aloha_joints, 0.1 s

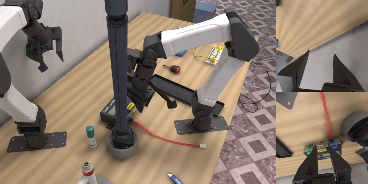R joints 78 -16 127 56 96 28, 102 -85 82, 16 22 -96, -76 64 2, 35. L joints 9 -22 112 61 86 10, 299 241 178, 47 -15 -87, 5 99 -14, 75. Camera -507 12 708, 74 -9 -67, -13 -99 0
[0.165, -0.392, 1.952, 1.067, 1.503, 0.169, 1.00, 1.368, -0.285, 2.211, 0.969, 1.680, 0.487, 0.47]

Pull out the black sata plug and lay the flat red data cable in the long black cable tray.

[0.165, -0.392, 1.952, 1.067, 1.503, 0.169, 1.00, 1.441, -0.260, 2.234, 0.909, 1.693, 0.508, 0.47]
